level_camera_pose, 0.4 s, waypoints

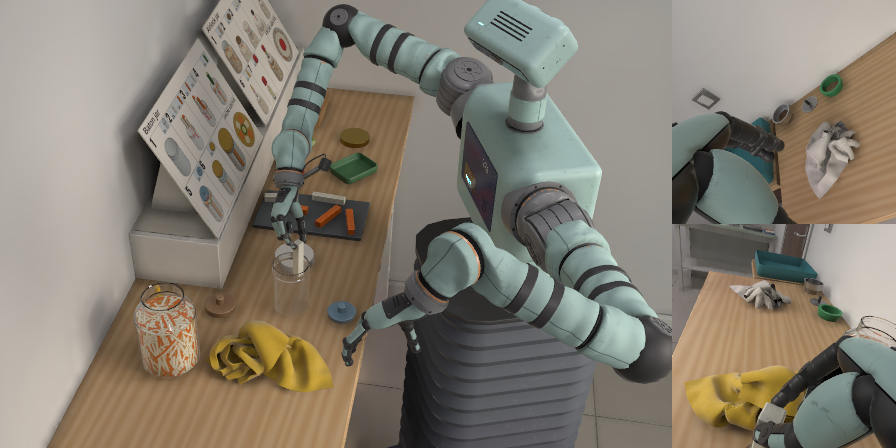R -60 1186 1465, 39 84 -37, -64 -4 -77, 6, tips 13 26 104, 13 53 105, 5 37 61. L 82 950 924, 0 100 0, 98 0 18, 81, tips 13 10 103, 18 -89 104, 3 -90 105. Base. Camera 1383, 1 61 79, 100 -2 0
R485797616539584463436496423006t500500500i500500500m500500500 L521737481500600500598500518081t500500500i500500500m500500500 B500500500

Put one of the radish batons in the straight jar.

R485807616539584463436496423003t500502500i500498499
